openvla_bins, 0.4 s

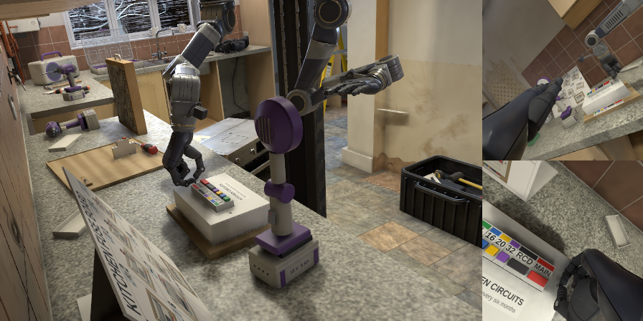R -119 55 1020, 46 76 45, -75 61 -26, 0, tips 17 36 106, 19 53 108, 7 45 65, -10 42 58, -22 41 53. L 273 -119 1061, -38 92 -11, 61 35 71, 28, tips 55 -104 74, 26 -142 100, 4 -153 102, -18 -145 97, -40 -123 85. Base. Camera 1402, -10 -92 -37

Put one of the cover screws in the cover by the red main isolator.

129 129 128 128 128 128 1 128 128 128 128 128 128 128 128 128 128 128 128 128 128 128 128 128 128 128 128 128 76 128 128 128 128 128 128 128 128 128 128 128 128 128 128 128 128 128 128
